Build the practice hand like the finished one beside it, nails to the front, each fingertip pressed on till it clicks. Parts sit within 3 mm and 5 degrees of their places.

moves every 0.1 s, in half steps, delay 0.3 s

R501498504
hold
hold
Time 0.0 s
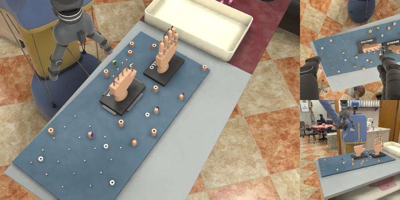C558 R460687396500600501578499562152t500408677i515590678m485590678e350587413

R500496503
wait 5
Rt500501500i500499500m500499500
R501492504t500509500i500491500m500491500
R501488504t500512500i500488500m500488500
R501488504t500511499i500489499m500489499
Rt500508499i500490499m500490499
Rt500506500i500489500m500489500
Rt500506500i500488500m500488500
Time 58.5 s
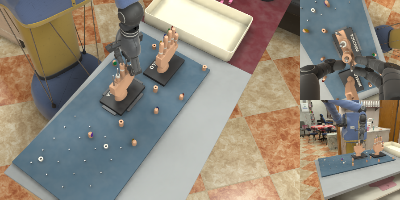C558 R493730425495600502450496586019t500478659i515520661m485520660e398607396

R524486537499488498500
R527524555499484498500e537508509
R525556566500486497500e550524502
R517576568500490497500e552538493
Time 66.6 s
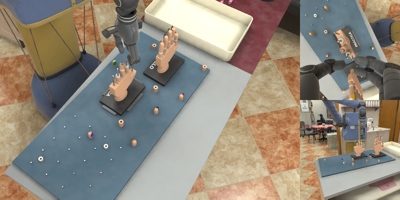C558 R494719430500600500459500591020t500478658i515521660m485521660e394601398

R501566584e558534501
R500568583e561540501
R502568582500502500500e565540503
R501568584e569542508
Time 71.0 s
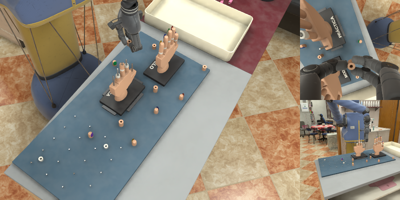C558 R494731451500600500451500587006t500484658i515513660m485513660e404605400

R493448428e456482498
R493464448e470490497
R496476465497502500500e482494499
R499488486
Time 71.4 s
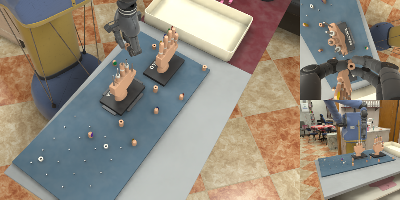C558 R493719435500600501448499586006t500484658i515513660m485513660e395600400

hold
hold
hold
hold
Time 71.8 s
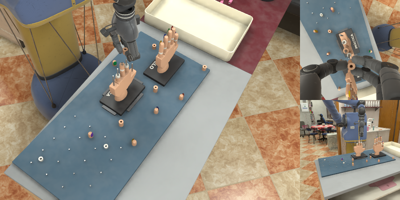C558 R492714426500600500449500586006t500484658i515513660m485513660e390598400

R502512499
R504526495
R504528495
R503524498
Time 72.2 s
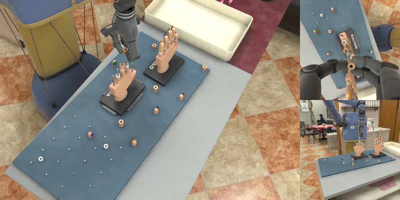C558 R492714427500600500449500586006t500484658i515513660m485513660e390598400

R501520502
R501518504
R501520504
R500524503e506514491
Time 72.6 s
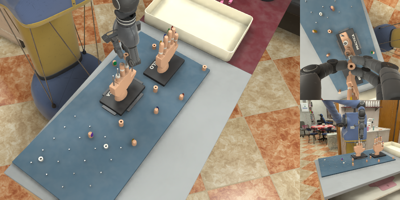C558 R493721425500600500449500586006t500484658i515513660m485513660e392602397

R500524503e504514492
R500522503i500498499e506516491
R500514503t500501500i500499500m500499500e504512492
R500504503t500499500i500501500m500501500
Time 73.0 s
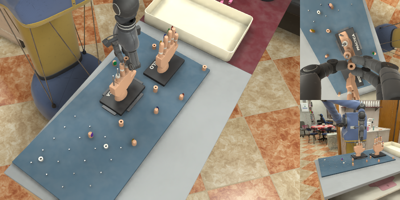C558 R493726425500600500449500586006t500484658i515513660m485513660e394605396

Rt500498500i500502500m500502500
Rt500496500i500504500m500504500
Rt500495500i500505500m500505500
Rt500495500i500506500m500507500
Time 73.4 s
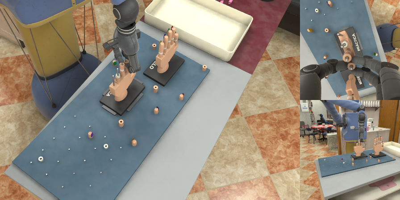C558 R493729425500600500449500586007t500484658i515514660m485513660e394606395

Rt500497500m500505500
R501498504t500499500
R501488504
R500472503502500499500
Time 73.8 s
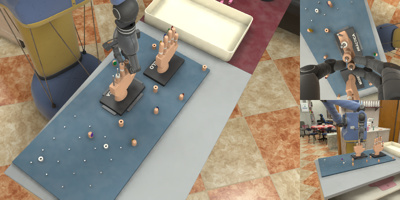C558 R493729425500600500449500586017t500478658i515519660m485518660e394606395

R500456500
R499446496500498500500
R503446480501488502500e487474515
R506458458500478500500
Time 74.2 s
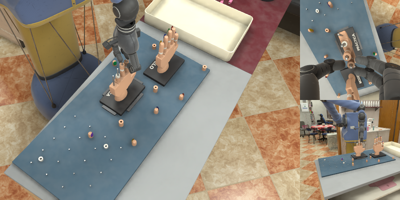C558 R492725425500600500449500586021t500477658i515521660m485521660e392604396

R507478440498472501500
R507496430498468501500
R508512428500466500500
R507524430500466500500e504512492
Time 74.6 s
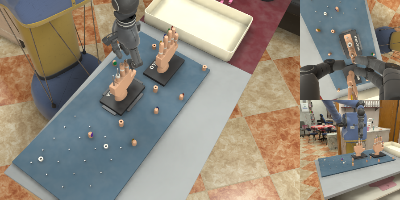C558 R493716420500600501442500581021t500477658i515521660m485521660e389600398

R502540430497466500500
R500556437497466500500
R494572446497472500500
R488584458497478500500
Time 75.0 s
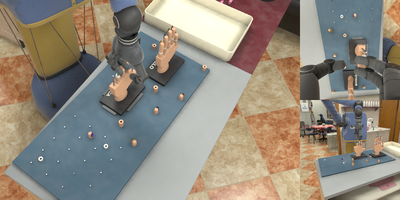C558 R495718404500600502423498564021t500477658i515521660m485521660e389601397

R485588471499486498500
R483592481499492498500e496576452
R483590488e496580452
R484586489e501566464
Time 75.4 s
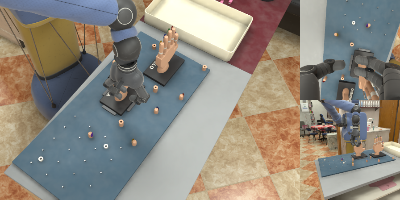C558 R494734391499600501411499546021t500477658i515521660m485521660e391608392

R488570494e505546476
R492548499
R496524501
hold
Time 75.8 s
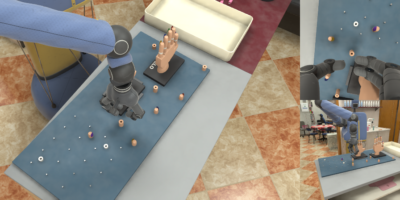C558 R490754387500600501409499542021t500477658i515521660m485521660e391622384

hold
R500498503
R500510503
R500522503
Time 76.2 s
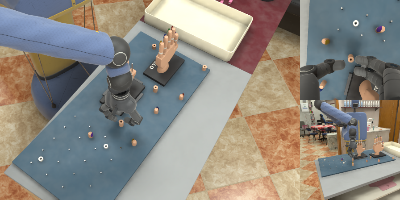C558 R489762386500600500410500543021t500477658i515521660m485521660e391627382

R500532503
R500534503e502540483
R500528503e498546481
R498520501t500505500i500496500m500496500e495540484
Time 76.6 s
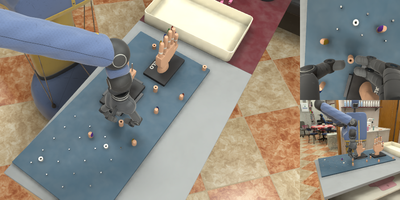C558 R489764386500600501410500543021t500477658i515521660m485521660e392628381

R501510502t500506500i500495500m500495500e497526490
R502502503i500495500
Rt500504500i500495500m500495500
R500498503i500495500m500495500
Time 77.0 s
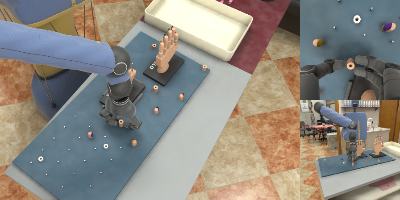C558 R488771386500600501410500543019t500478658i515520660m485520660e391636378

Rt500503500i500495500m500495500
Rt500498500i500495500m500501500
Ri500495500
Rt500500499i500499499m500499499
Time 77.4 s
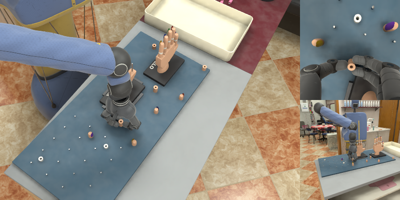C558 R489772386500600500410500543007t500484659i515514660m485514660e392637378

R500494503t500503499i500499499m500497499
R502480503
R510462503499502498500i500499499
R532444503497508500500m500497499
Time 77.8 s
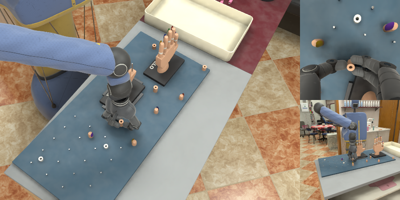C558 R489772386500600500410500543007t500482659i515510660m485515660e391637378

R554432509498516501500t500502499
R569432528500530500500
R568438546500544500500e554484524
R560442565500554500500e554486524
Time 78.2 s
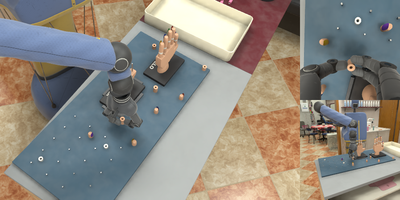C558 R492765386500600500411501545006t500484659i515510660m485514660e392633379

R553444576500558500500e549492521
R544448584500556500500t500503499m500496499e543494520
R534448587500548500500i500499499m500496498e539470531
R518448592500530500500e526448538
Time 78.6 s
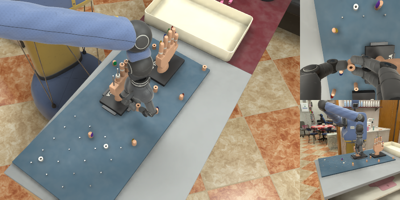C558 R506751394500600500429500570006t500484658i515510660m485514660e403629385

R499448594502512499500e510454530
R478450593502494499500i500499500e492464519
R461454585501478502500
R448460567501466502500
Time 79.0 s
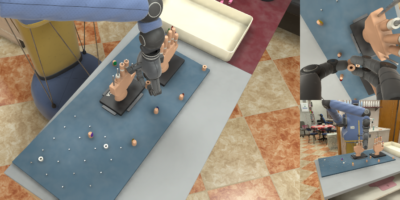C558 R513740413500600499457501590005t500484658i515510659m485514660e411621392

R442468549501458502500
R451480528501462502500
R464490512501472502500
R482496503501486502500
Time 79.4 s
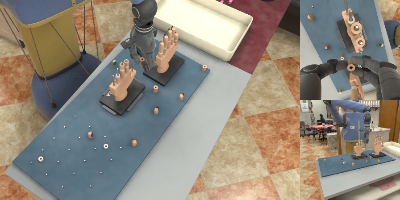C558 R503730432500600499442501581005t500484659i515510660m485514660e405611395

R496498501t500502499
hold
R500498503501500502500
hold
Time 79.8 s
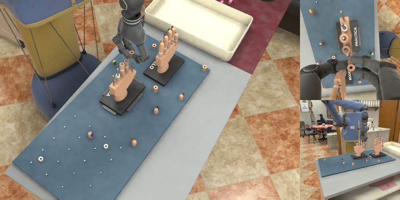C558 R497728434500600499429501571005t500484659i515510660m485514660e401610395

hold
R502512499505500496500e490514487
R504524495508498494500
R504528495506498495500
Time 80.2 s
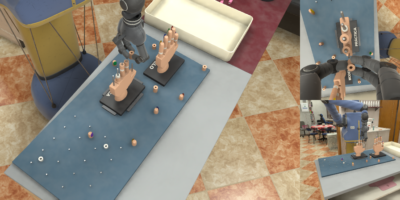C558 R497728434500600500429500571005t500484659i515510660m485514660e401610395

R503526498505500496500
R504520502i500500501
R500518503
R500520503
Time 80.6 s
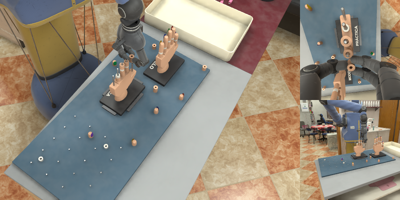C558 R498733433502600504428499570005t500484659i515510660m485514660e399615390

R500526503
R500532503
R500536503
R501532502i500499500
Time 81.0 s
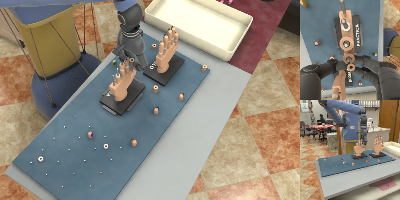C558 R498737433503600505429498570005t500484659i515510660m485514660e399618389

R500526503m500497498e506514495
R498514501t500501500i500499500m500499500
R498506501t500499500i500501500m500501500
Rt500498500i500503500m500502500
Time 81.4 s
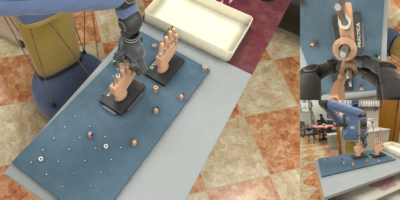C558 R498745433503600505429498570005t500484659i515510660m485514660e402622387

Rt500496500i500504500m500503500
Rt500495500i500505500m500505500
Rt500495500i500511500m500507500
Rt500498500i500511500m500504500
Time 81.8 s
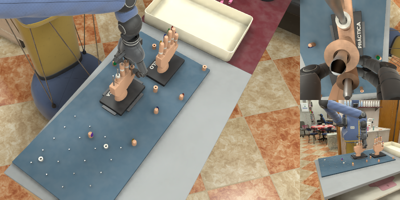C558 R498747433503600505429498570009t500482659i515511660m485515660e402623387

Ri500510500
R502494503t500501500i500501500m500499500
R502480503i500497500
R501464504
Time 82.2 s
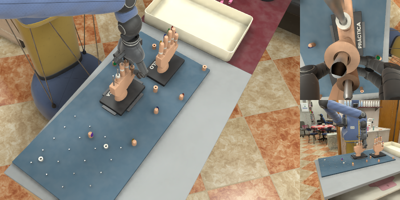C558 R498747432503600505429498570021t500478659i515521660m485521661e402623387

R500450503
R501442504500502503500
R504434509500514503500
R507430512498524501500e491466517
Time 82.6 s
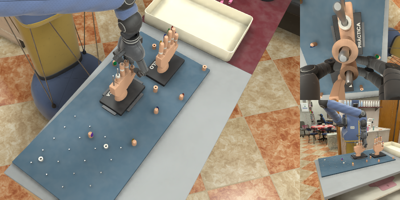C558 R498744432503600505429499570020t500478659i515521660m485520660e401621388

R506422495498530501500e482462516
R503420475498532501500e477468513
R498434444498526501500e469476506
R492456420498516501500e468482501
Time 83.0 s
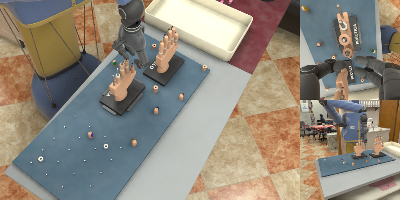C558 R498730433503600505436498577019t500478659i515520660m485520660e398614391

R488480406498508501500e467472510
R483500402498504501500e472480506
R480518407e477506490
R476532413497504502500
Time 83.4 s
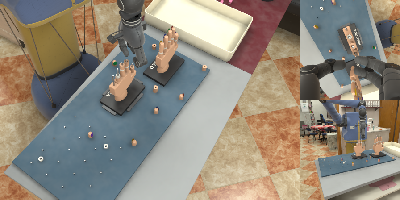C558 R498716419503600503452499588019t500478659i515520660m485520660e390605394

R473548418497508502500
R471560426497510500500
R469568433497512500500e478560459
R467570437496516501500
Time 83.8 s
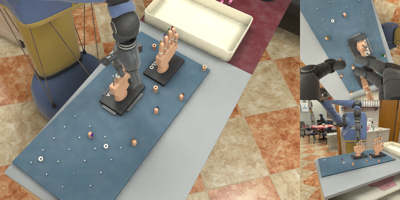C558 R494720401502600503454498589019t500478659i515520660m485520660e386607392

R467574440497518502500
R468574444498518501500
R468576444497518500500
R468576444497518500500e483550475
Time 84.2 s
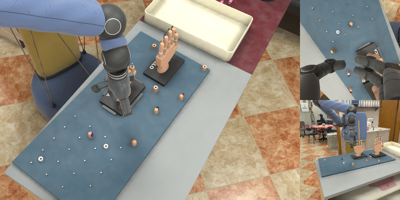C558 R487735384501600502463499593019t500478659i515520660m485520660e381618384

R467572447498516501500
R472562453498514501500
R478548464498512501500
R486530478497508500500
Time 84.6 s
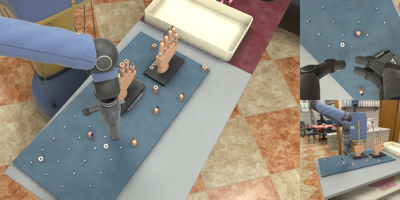C558 R479754370501600501477499597019t500478659i515520660m485520660e377631377

R494512492497504500500
hold
hold
hold
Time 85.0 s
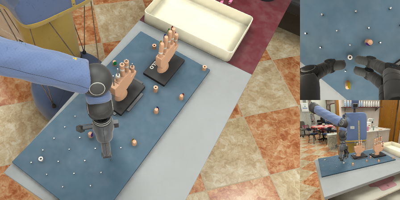C558 R475764362500600501484499599019t500478659i515520660m485520660e375636375

R500510500
R500522500
R500532500
R498534501
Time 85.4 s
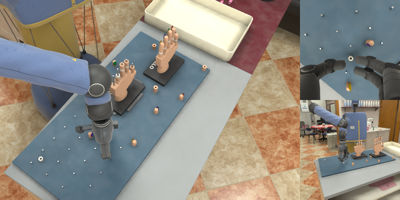C558 R475764362500600500485500599019t500478659i515520660m485520660e375636374

R500528503
R500518503t500503500i500496500m500495500
R501508504t500504500i500495500e500522493
R500502503t500504500i500495500m500494500
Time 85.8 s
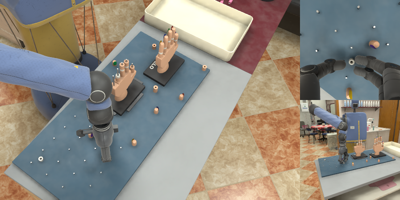C558 R475772362500600500485500599019t500478659i515520660m485520660e376641373

Rt500504500i500495500m500495500
Rt500504500i500495500m500495500
Rt500504500i500495500m500495500
Rt500501500i500495500m500495500
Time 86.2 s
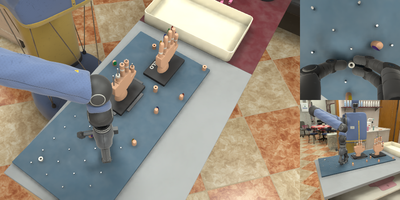C558 R475774362500600500485500599012t500482659i515516660m485516660e376643372

Rt500499500i500495500m500500499
Rt500501498i500500499m500498498
R501496502t500503498
R502482503i500501499
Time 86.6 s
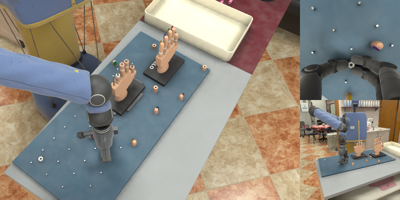C558 R475774362500600500485500599004t500485659i515511660m485512661e376644372

R504462509i500499500m500498500
R509440521500496500500
R517424535500490500500
R524418547498488501500e515452519
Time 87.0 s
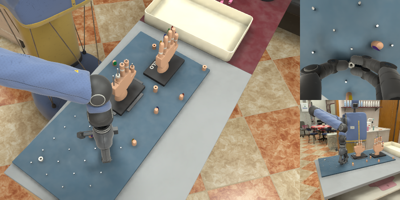C558 R475773362500600500485500599003t500485658i515511660m485512660e376643372

R528416554498486501500e523448523
R530420560501484502500e523454523
R530422560501484502500e523458523
R530422560501486502500e523458523
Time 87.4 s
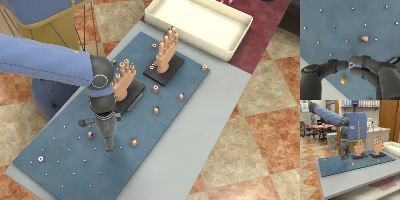C558 R478758368500600499479501598003t500485658i515510660m485512661e376634375

R530424563500486500500e524458525
R531426564500484500500e524460525
R530426565501484502500e526460528
R529430571501486502500e527456532
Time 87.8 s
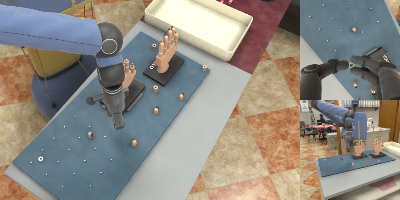C558 R485741381500600500468500595003t500486658i515510660m485512661e380623381

R530434575500488500500e525438546
R527444582500490500500e528440547
R524454587501494502500e528462534
R523472593t500501500i500499499m500497498e529482521
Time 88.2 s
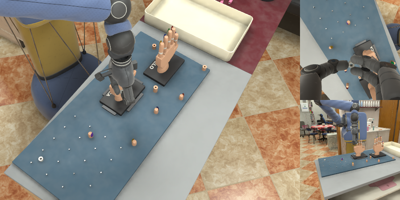C558 R491726395500600499457501590003t500485658i515510660m485512661e385613388

R522488594e532492516
R518508597502498499500e534502509
R513526593502496499500e535512503
R502546572503490500500
